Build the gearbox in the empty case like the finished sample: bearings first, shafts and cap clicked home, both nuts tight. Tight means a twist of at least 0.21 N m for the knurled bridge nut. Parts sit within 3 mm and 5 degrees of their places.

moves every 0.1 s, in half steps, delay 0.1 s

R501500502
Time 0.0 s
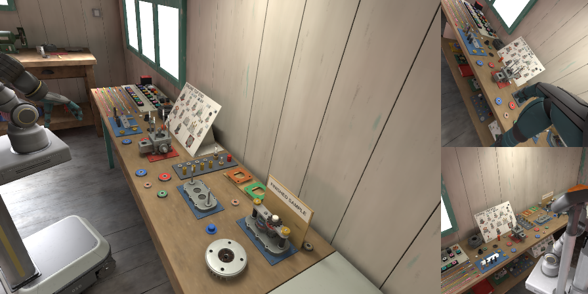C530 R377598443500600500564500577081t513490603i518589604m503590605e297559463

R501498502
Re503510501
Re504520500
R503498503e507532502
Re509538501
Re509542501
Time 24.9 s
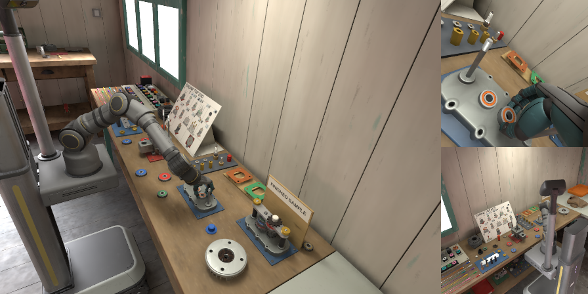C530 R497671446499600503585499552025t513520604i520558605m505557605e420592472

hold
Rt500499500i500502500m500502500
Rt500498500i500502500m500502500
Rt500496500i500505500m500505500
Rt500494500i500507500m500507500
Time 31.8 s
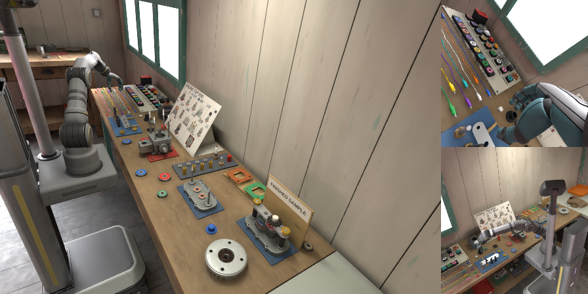C530 R351634621501600499570500572042t512512604i521567605m505566605e354586523

R467612493
R482584492
R493548494500500500500
hold
hold
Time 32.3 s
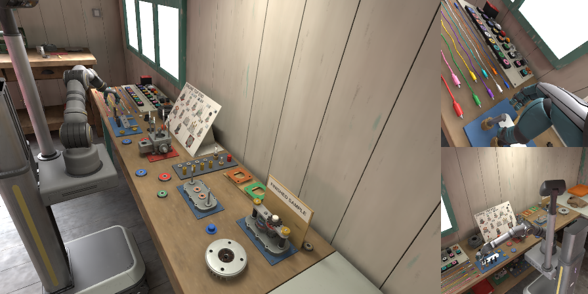C530 R345653620500600500569500572042t512512604i521567605m505566605e350590525

R504500499
hold
R504500499t500503500i499497500m500497500
R505508502t500505500i499495500m500495500
R508522505501500502500t500505500i500495500m500495500
R509548507t500505500i500495500m500495500
R508566504t500504500i500495500m500496500
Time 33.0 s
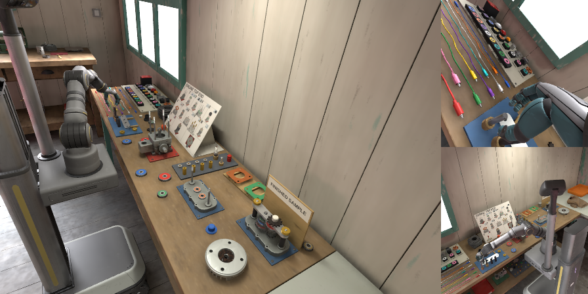C530 R345655621500600500569500572034t513516605i520563605m505562605e350591526

R504568500t500502500i500499500m500499500
R502556499t501510498i500495499m500495499
R502534499t500501500i500499500m500499500
Rt501510498i499494499m500495499
Rt500497501i500501501m500501501
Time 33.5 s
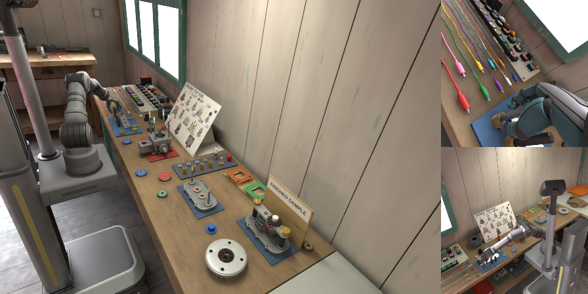C530 R346668621500600500569500572021t513523604i520557605m505557605e349595528

Ri500501500m500502500
Rt499495501
hold
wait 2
R500496500
hold
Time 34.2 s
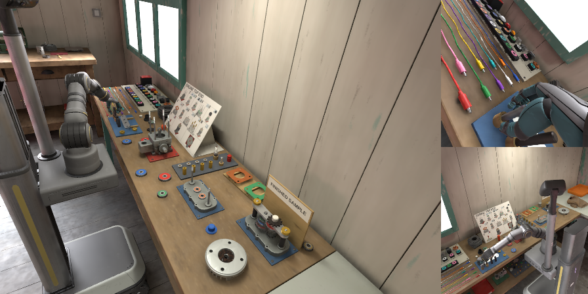C530 R346668621500600500569500572025t513520605i520558605m505558605e349595528

hold
hold
Rt500504500i500498500m500498500
Rt500506500i500496500m500496500
Rt500506500m500496500
Rt500505500i500496500m500496500
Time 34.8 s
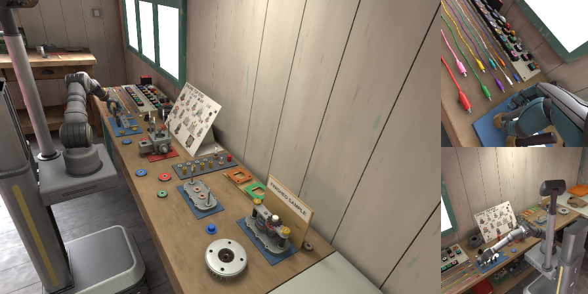C530 R346668621500600500569500572019t513524605i520555605m505556605e349595528

Rt500505500i500496500m500496500
Rt500505500i500496500m500496500
Rt500505500i500496500m500496500
Rt500505500i500496500m500496500
Rt500500499i500496500m500496500
